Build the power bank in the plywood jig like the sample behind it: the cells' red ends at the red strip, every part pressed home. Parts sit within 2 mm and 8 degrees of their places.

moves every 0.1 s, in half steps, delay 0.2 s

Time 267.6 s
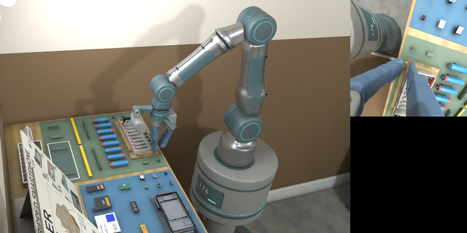C533 R510729545500600499408500461013e582608572

R490480528
R478490558
R470496572
R471496570
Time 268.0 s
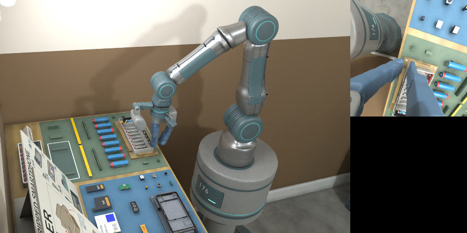C533 R509725547500600500408500461013e584607572

R475496559
R483496545
R489496532
R493496521
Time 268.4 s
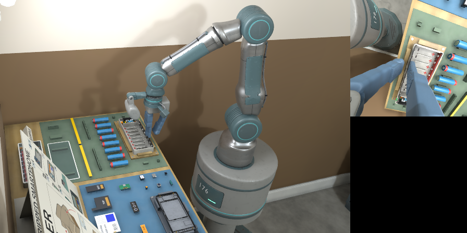C533 R502725563500600499408500461013e580608574

R498498510
R501498503
hold
hold
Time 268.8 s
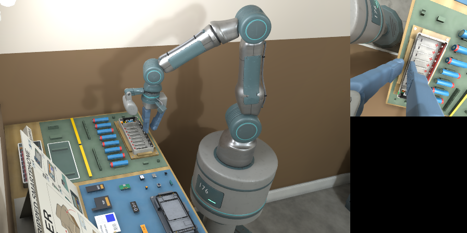C533 R501725566500600499408500461013e580608575

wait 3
R501508503
R498518506
R498518506
R500514504
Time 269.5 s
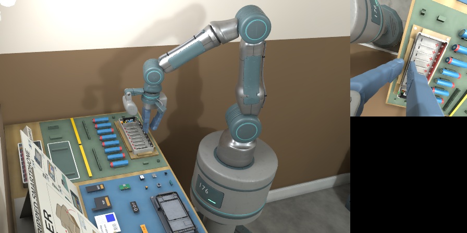C533 R500726567500600500408500461013e578608574

R503512503
R503512503
R503514503
hold
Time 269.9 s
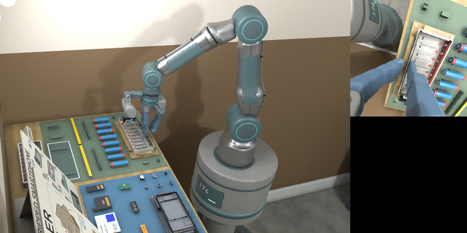C533 R500728567500600500408499461013e577608574

hold
hold
R501510503
R501518503
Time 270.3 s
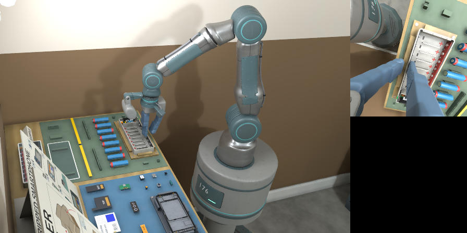C533 R500730567500600500408500461013e576608574

R501524503
R501530503
hold
R504522502
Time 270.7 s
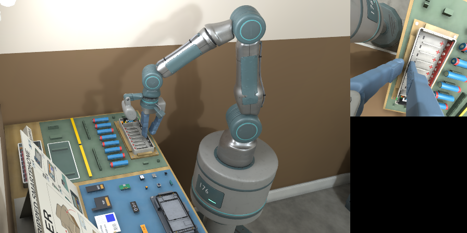C533 R500731568500600500408499461013e575609574

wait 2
R504512502
R502502501
R502490501
R504482502
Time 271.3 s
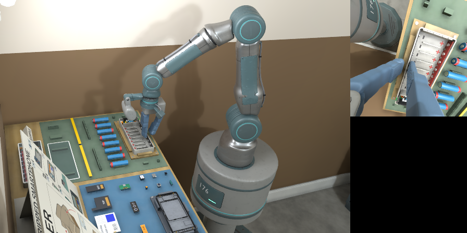C533 R500731568500600500408499461013e575609574

R506482502
R506490502
hold
hold
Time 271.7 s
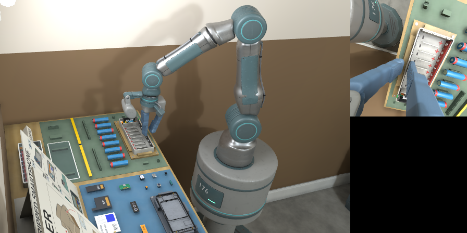C533 R500729568500600500408500461013e577608574

R503502499
R503504499
R502506501
R502504501
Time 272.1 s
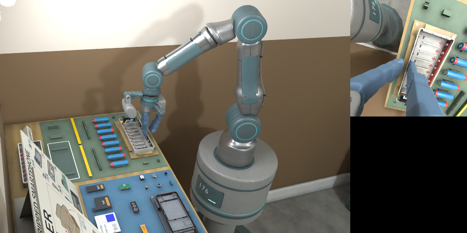C533 R500729568500600500408500461013e576608574

R502502501
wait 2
R504510502
R504518502
R502526501
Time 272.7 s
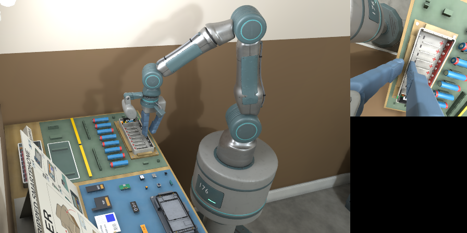C533 R500730568500600500408500461013e576608574

R502532501
hold
hold
R504532502
hold
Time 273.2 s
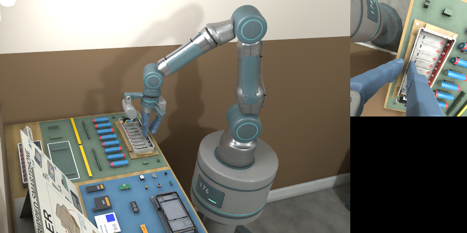C533 R500730568499600500408499461013e576608574

hold
R504522502
R504510502
R502498501
R502486501
R502476501
R501472503500502500540
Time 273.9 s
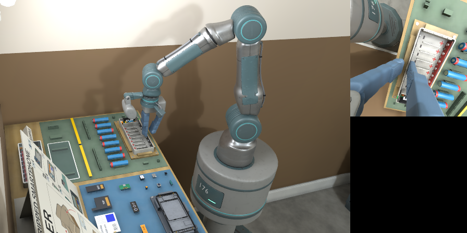C533 R500730568500600500408500461013e576609574

R483478510499502502540
R460486518498500504540
R437488528498500504540
R423488535498500506519
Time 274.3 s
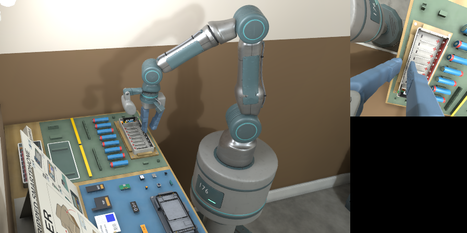C533 R498725569499600500407499462027e577608575

R416488537498500506500
R418488538500500506500
R418490538499500508500
R418490538499500508500
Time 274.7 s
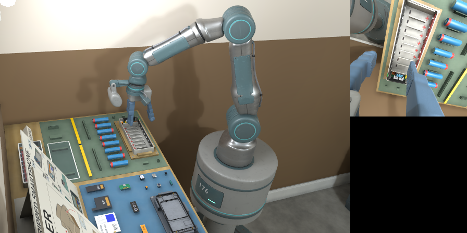C533 R482723576497600498408496462071e567611576

R416492537497500507500
R418496536497500507500
R434498529500500506500
R450496523500500506500
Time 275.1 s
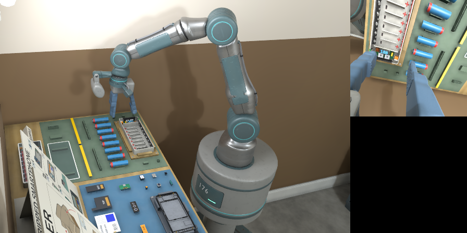C533 R461722585492600496408491462071e550617580

R466496514
R478498511
R491498505
R499496502
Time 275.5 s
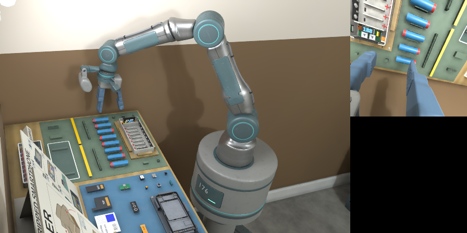C533 R451722589489599495408488462071e545620582

hold
hold
hold
R486522492
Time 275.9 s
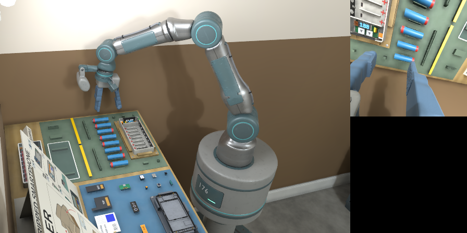C533 R450722589489599495408488462071e544620582

R469544485
R471552486
R484542491
R497526497
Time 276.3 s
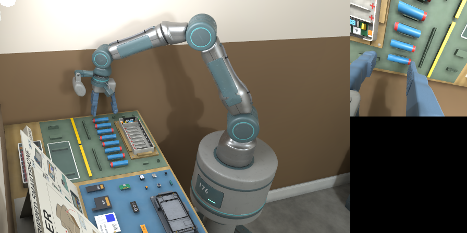C533 R445730587489599495408488462071e538624582

R500514500
hold
hold
hold
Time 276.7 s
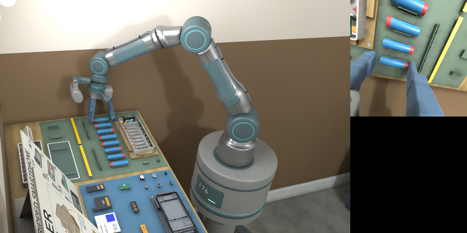C533 R444734587489599495408488462071e535626582

R504498500499500502489
hold
R502496501
hold
hold
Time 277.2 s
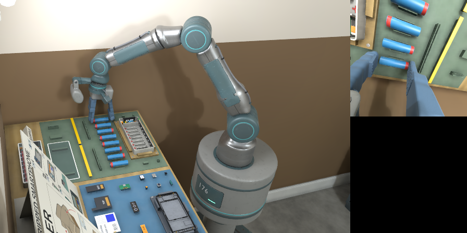C533 R444734587488599495408487462064e536626582

R503498499500500500495
hold
hold
R504494502
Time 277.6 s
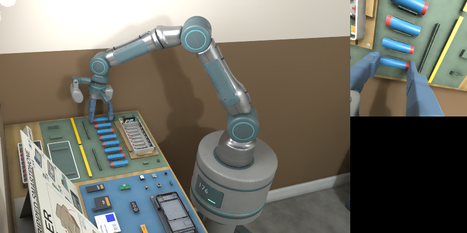C533 R444734587488599495408487462063e536626582

R504486502
R503462499
R505442498
R526450495
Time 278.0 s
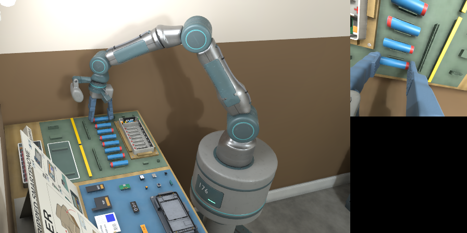C533 R444732587489599495408487462063e536625582

R548474489
R570488481
R585490478
R592492477
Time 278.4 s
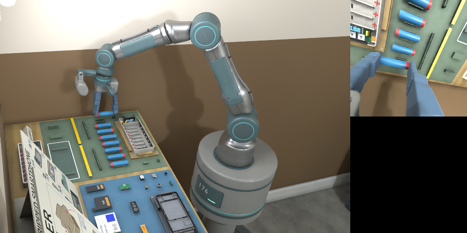C533 R450724585488599495408487462063e543621581

R589498478501500498500
R575502481
R555504486
R539504490
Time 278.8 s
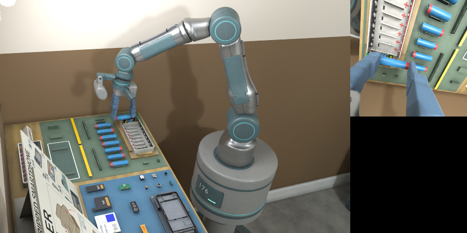C533 R469724580488599495408487462063e558614579

R526502494
R517498496
hold
hold
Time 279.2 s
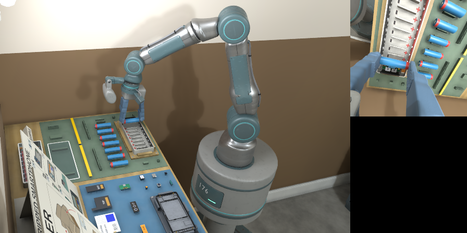C533 R476725579488599495408488462063e565611578

hold
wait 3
R502508501501500498500
R502516501502500494500
R502518501
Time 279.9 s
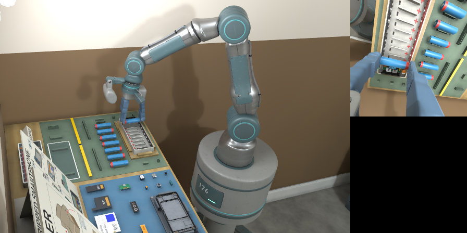C533 R477725578489599495408488462063e564611578

R502512501
R504504500
R504500500500500500510
R503498499500500500508
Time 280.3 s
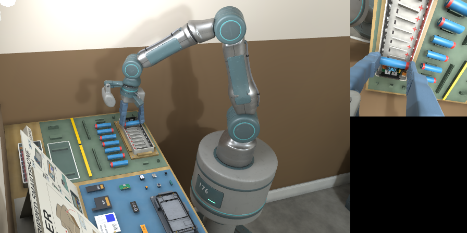C533 R476729579491600496408491462063e562612578

hold
hold
hold
hold
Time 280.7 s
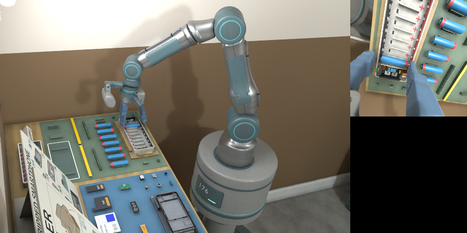C533 R477729579491600496408491462073e561612578

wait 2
R502484501
R499472502
R482474501499500502500
R458484502
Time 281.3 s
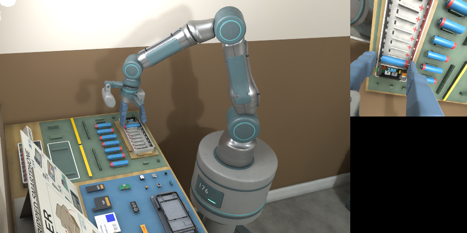C533 R476728579491600496408491462071e562612578

R436486504499500502500
R424484506498500504500
R430484506
R446486504
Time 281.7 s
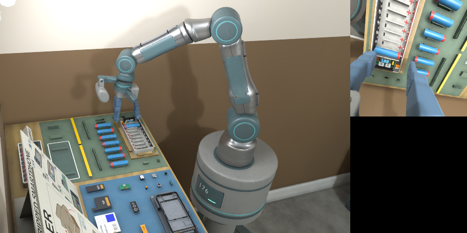C533 R468724579491599496408490462071e557614578

R464490503
R478492502500500504500
R490494503
hold
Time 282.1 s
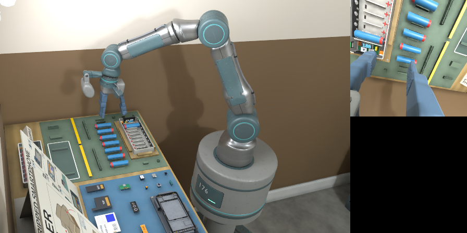C533 R455722580490599495408489462071e548618579

hold
R503498499
hold
hold
hold
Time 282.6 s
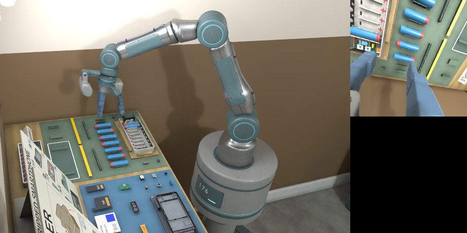C533 R454722580488599495408487462071e548618579

R484520491
R469542485
R471552486
R486544492
R497528497
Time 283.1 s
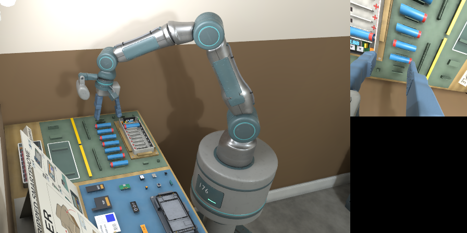C533 R449728578489599495408488462071e541622578

R501514498500500500500
hold
hold
R504498502500500500489
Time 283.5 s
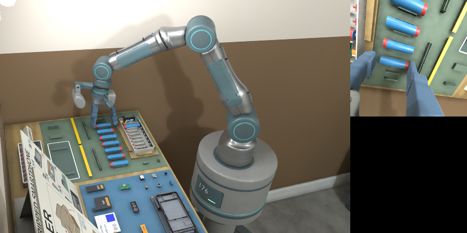C533 R448734577489599495408488462071e539623578

hold
hold
hold
hold
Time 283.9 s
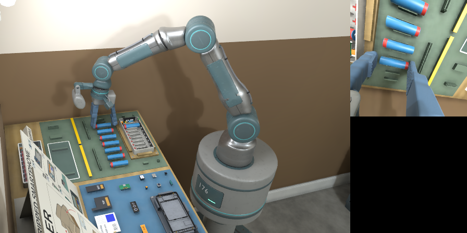C533 R448734578489599495408488462064e539623578

hold
R501494498499500502495
R503486499
R504460502
R506440500
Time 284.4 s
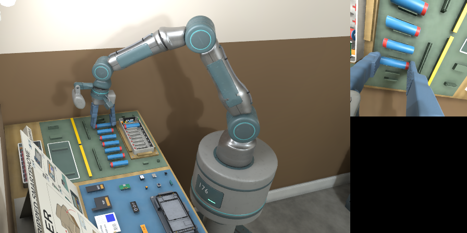C533 R448734577488599495408487462063e539623578

R523450497
R545476495
R566488492
R580490490
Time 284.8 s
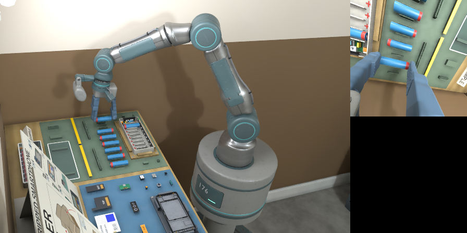C533 R449725577488599495408487462063e544620578

R587494488
R584498489
R570502492
R554504494
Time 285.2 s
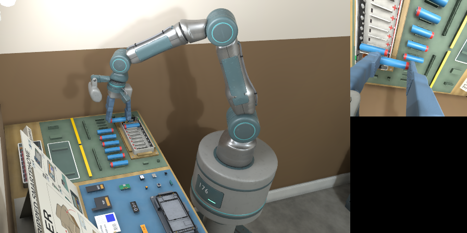C533 R465723575487599495408487462063e557614577

R537502494
R526500495
R513498499
R506498500
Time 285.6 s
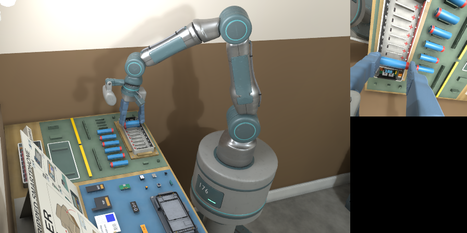C533 R477725574488599495408487462063e566611576

hold
hold
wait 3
R504508500502500496500
R506518500502502494500
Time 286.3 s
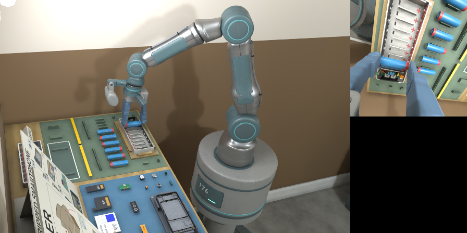C533 R478725574488599495408487462063e567611576

R504520500
R503512499
R503504499500500500500
R502500501500500500510
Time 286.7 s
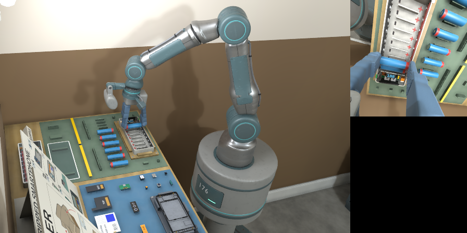C533 R479728574491600496408490463063e564611576

R502498501500500500508
hold
hold
hold
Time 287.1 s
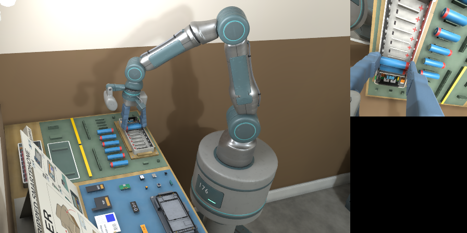C533 R479729574491600496408490463073e564612576

hold
R504484500
R500472500
R482474497
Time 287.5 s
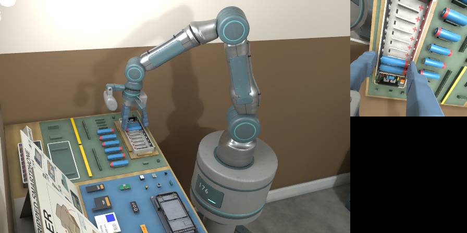C533 R479728574491600496408490463071e564611576

R461484495499500502500
R440486493
R430484491499498502500
R436484492499498504500
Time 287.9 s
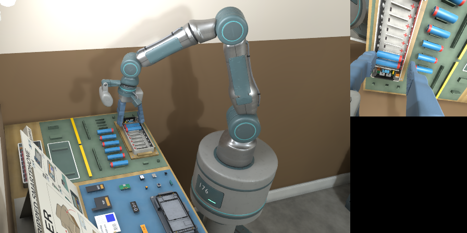C533 R471724573490599496408490463071e560613576

R451486493
R467488495
R478492495
R490496498
